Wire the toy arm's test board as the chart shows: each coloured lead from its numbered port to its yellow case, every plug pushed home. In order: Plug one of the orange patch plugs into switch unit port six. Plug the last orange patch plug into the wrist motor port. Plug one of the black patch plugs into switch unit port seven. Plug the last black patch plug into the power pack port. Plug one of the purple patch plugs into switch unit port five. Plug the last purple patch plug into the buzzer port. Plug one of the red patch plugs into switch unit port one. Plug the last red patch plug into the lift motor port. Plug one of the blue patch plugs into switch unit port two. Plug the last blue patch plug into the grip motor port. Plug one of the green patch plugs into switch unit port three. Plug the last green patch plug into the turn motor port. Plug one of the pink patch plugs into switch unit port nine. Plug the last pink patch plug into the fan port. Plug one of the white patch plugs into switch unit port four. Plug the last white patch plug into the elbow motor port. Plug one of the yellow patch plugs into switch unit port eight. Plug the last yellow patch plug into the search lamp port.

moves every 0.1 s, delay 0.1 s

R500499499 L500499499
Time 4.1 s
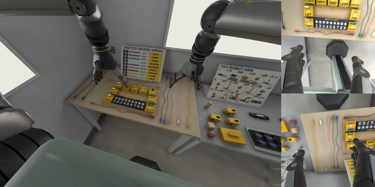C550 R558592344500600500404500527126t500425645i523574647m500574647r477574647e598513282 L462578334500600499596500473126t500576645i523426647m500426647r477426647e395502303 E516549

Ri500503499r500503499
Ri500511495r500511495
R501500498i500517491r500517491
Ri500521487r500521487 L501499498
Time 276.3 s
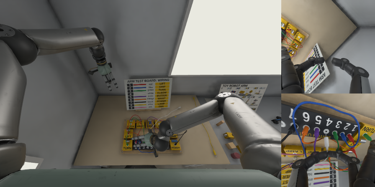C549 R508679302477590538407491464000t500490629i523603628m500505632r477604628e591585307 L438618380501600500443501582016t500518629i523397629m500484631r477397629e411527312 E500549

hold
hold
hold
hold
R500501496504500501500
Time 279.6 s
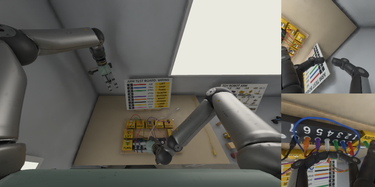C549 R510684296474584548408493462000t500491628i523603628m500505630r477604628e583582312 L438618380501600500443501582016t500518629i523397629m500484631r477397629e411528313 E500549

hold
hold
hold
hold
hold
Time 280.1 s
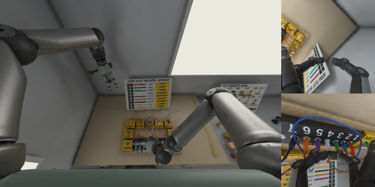C549 R510684296474584548408493462000t500491628i523603628m500505631r477604628e583582312 L438618380501600500443501582016t500518629i523397629m500484631r477397629e411527312 E500549

R500502499t500497501i500499501m500506500r500499501
R500500499t500493501m500510500
Rt500489501m500514499
R500500499t500489501
R500498499t500491501m500504500
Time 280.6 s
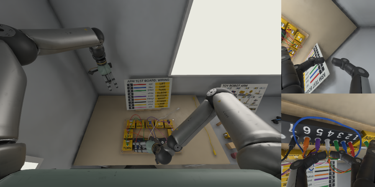C549 R510684296474584548408493462009t500486628i523603629m500513630r477603629e583582311 L438618380501600500443501582016t500518629i523397629m500484631r477397629e411527312 E500549

R501497499t500493501m500499501
R504494497497501499500
R507490495494500498500
R512488495493500497500t500498501m500499500
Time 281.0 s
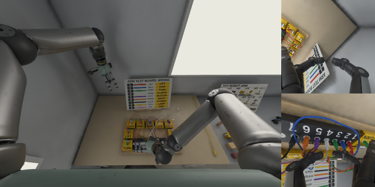C549 R510683295475585546407493463020t500479629i523603629m500517631r477603629e589585309 L438618380501600500443501582016t500518629i523397629m500484631r477397629e411527312 E500549

R512487497494500497500t500500501
R512488498494500496500t500503501
R513487498492499495500t500504500e496505500
R519482499489499493500e486482521
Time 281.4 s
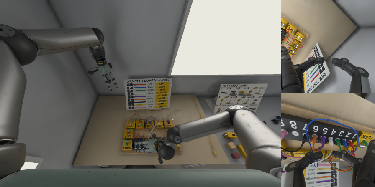C549 R514677294479590538407493463020t500478630i523603629m500516631r477603629e602595295 L437618380501600500443501582016t500518629i523397629m500484631r477397629e410527312 E500549

R524478501487500491500t500503499e487465529
R527476501487500490500e494460524
R529467505490495490500e499443522
R530459511494489490500e502425520
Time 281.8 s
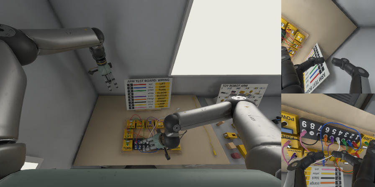C549 R525669294488597521407497463017t500482629i523603629m500516631r477603629e600583303 L438618380501600500443501582016t500518629i523397629m500484631r477397629e411527312 E500549

R536468523496484488500e509423511
R541485533497480487500e516445496
R543497540497478488500e521470487 Le503503502
R545502541497478489500e520485487
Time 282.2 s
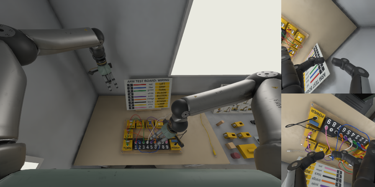C549 R540658304501599514418509444016t500482629i523603629m500516631r477603629e605557306 L438619380501600500443501582016t500518629i523397629m500484631r477397629e411528312 E500549

R546504541496478489500e515492489
R545502541496477488500e507491494
R544503541495477488500e501493499
R544503541494477489500e498494501
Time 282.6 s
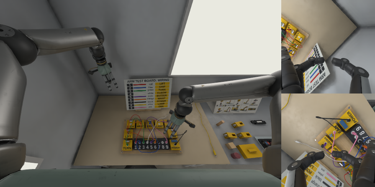C549 R559658321513599511443516419016t500482629i523603629m500516631r477603629e611550301 L437618380501600500443501582016t500518629i523397629m500484631r477397629e410527312 E500549

R543504542494477489500e495498504
R540506542494478489500e489505509
R534509547493479489500
R526514551492478489500
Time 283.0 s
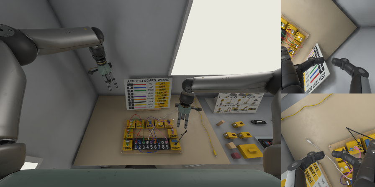C549 R578660340526596507475514404016t500482629i523603629m500516631r477603629e610549302 L438617380501600500443501582016t500518629i523397629m500484631r477397629e410527312 E500549

R513520552491478490500
R504526551490479490500
R498537541491480491500e443544523
R496548526492481491500e447557512
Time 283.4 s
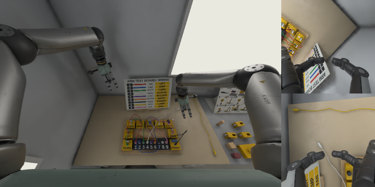C549 R586669362538592503508500400016t500482629i523603629m500516631r477603629e592556313 L438617380501600500443501582016t500518629i523397629m500484631r477397629e410527311 E500549

R498551510494487494500e457557503
R498543502497492497500e468548497
R499526498499496498500e481531495
R498509497
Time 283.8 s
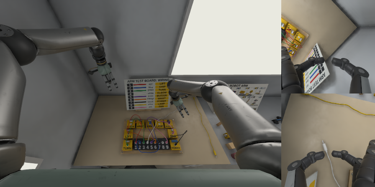C549 R586689369546589502526488404016t500482629i523603629m500516631r477603629e575578315 L438618380501600500443501582016t500518629i523397629m500484631r477397629e410527311 E500549

hold
hold
hold
hold
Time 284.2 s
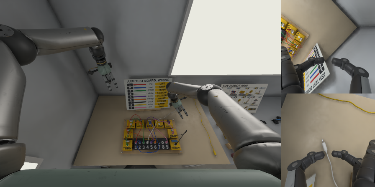C549 R586691369546589503528488405016t500482629i523603629m500516631r477603629e574580314 L438618380501600500443501582016t500518629i523397629m500484631r477397629e410527311 E500549

R497509498
R495518497501500501500
R494520497
R496516499
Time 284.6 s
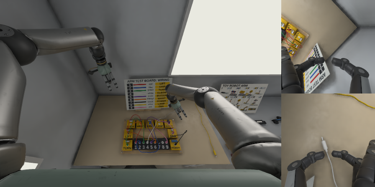C549 R584696369546589503528489404016t500482629i523603629m500516631r477603629e571584314 L438618380501600500443501582016t500518629i523397629m500484631r477397629e410527311 E500549

R498513498
R500509497
hold
hold
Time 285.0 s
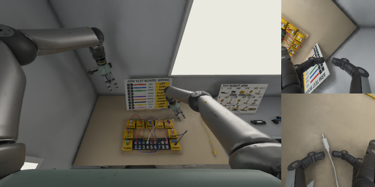C549 R584701370546589504527490404015t500483627i523603629m500516631r477603629e566589312 L438618380501600500443501582016t500518629i523397629m500484631r477397629e411527312 E500549

Rt500499502
R500502496
hold
Rt500498503
Rt500499502m500498500
R501500494t500503502m500495500
R501498493t500503501m500495500e502504499
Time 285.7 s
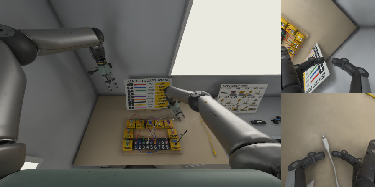C549 R584701370546589504527490404014t500484628i523603629m500516631r477603629e566589313 L438618380501600500443501582016t500518629i523397629m500484631r477397629e411527312 E500549

R502499494499501500500t500504501m500495500
Rt500504500m500495500
R500500497500500500500m500495500
Rt500503501m500495500
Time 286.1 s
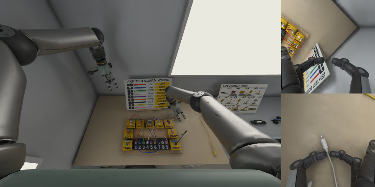C549 R584701369546589503527489404005t500487628i523603629m500510631r477603629e568590312 L438618380501600500443501582016t500518629i523397629m500484631r477397629e410528312 E500549

Rt500503501m500495500
R500499497t500503501m500494500
R500496497t500502498m500494496r500499501
R500491497t500509494i500497502m500484488r500495504
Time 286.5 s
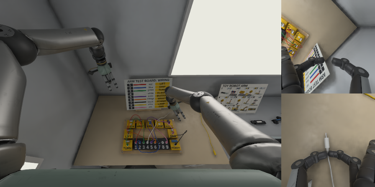C549 R584701369546589503527489404000t500490629i523603629m500507632r477603629e568589312 L438618380501600500443501582016t500518629i523397629m500484631r477397629e411528312 E500549

R498482497t500515490i500494505m500477481r500494505
R496474495t500511493i500494505m500481487r500494505
R492471493t500508495i500494505m500486490r500494505
R490472492t500508495i500494505m500485490r500494505
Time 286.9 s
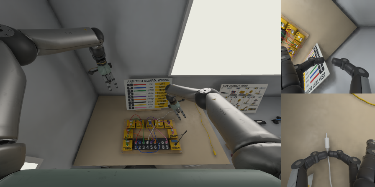C549 R583695367546589503527490404000t500490629i523598633m500506632r477597633e574584313 L438618380501600500443501582016t500518629i523397629m500484631r477397629e410527311 E500549

R492478493t500510494i500493505m500483488r500493505
R494485495t500509494i500493505m500484489r500493504
R497492497t500508495m500485490r500493504
Ri500496503r500493504
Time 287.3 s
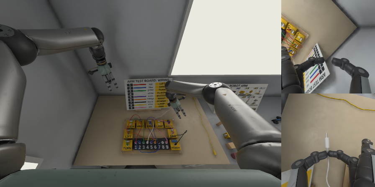C549 R579685365546589503527490404000t500490629i523590639m500506632r477590639e579577314 L438618380501600500443501582016t500518629i523397629m500484631r477397629e411528312 E500549

Rr500493504
Ri500499500r500493503
Ri500501499
Rr500496502
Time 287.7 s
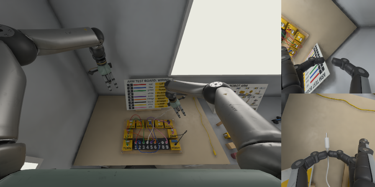C549 R579685365546589503527489404000t500490629i523587641m500506632r477581644e579577314 L438618380501600500443501582016t500518629i523397629m500484631r477397629e410527311 E500549

Ri500506496r500513493
Ri500506496r500515491
Ri500506496r500515491
Ri500506496r500514490
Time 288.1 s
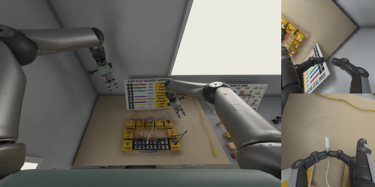C549 R579685365546589503527489404000t500490629i523586642m500506632r477588640e579577314 L438618380501600500443501582016t500518629i523397629m500484631r477397629e410527311 E500549

Rr500511491
Ri500506496
Ri500506496
Ri500506496r500502498
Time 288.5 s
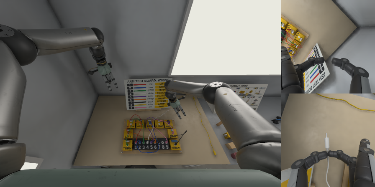C549 R579685365546589503527489404000t500490629i523590639m500506632r477601630e579577314 L438618380501600500443501582016t500518629i523397629m500484631r477397629e410527311 E500549

hold
hold
R502481490498499502500
R504461481496498505500e529466499
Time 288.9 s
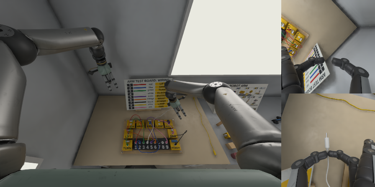C549 R579685365546589503527489404000t500490629i523595635m500506632r477603628e579577314 L438618380501600500443501582016t500518629i523397629m500484631r477397629e410527311 E500549

R506448475495497507500e536450496
R504444470493497508500e533445492
R494448466492497509500e525449491 Le504503502
R481453463492496510500e515450491
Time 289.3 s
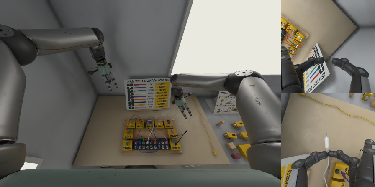C549 R580666356537593499532486406000t500490629i523596635m500506633r477603628e594558312 L438618380501600500443501582016t500518629i523397629m500484631r477397629e410527311 E500549

R469463461492496510500i500507494e505461494
R460471460492496510500e500472496
R455479461492496510500i500506494e495479499
R452481462492496510500i500503497e493485501
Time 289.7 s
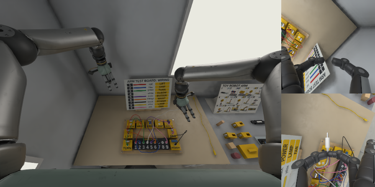C549 R568649340524597491541482410000t500490629i523601631m500505632r477603628e599540308 L438618380501600500443501582016t500518629i523397629m500484631r477397629e411528312 E500549

R450483463492496510500e492493503
R448485465493496511500e491498504
R446489471494496511500
R442493477494495511500
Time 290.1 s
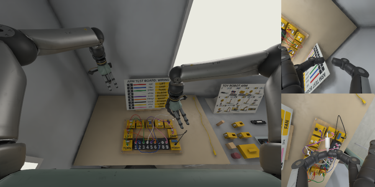C549 R547642325511598483549479415000t500490629i523603628m500505632r477603628e597535309 L438618380501600500443501582016t500518629i523397629m500484631r477397629e411528312 E500549

R440498485493495511500
R437502491494496511500
R437504495495496511500
R438505496495496511500
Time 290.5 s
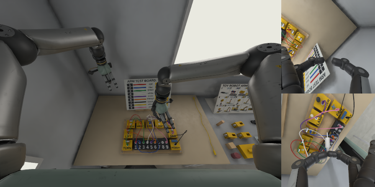C549 R521641318497597474558480421000t500490629i523603628m500505632r477603628e586540314 L438618380501600500443501582016t500518629i523397629m500484631r477397629e411528312 E500549

R439506497495496511500
R439508500496496512500
R440511506496496512500
R443516513496496511500
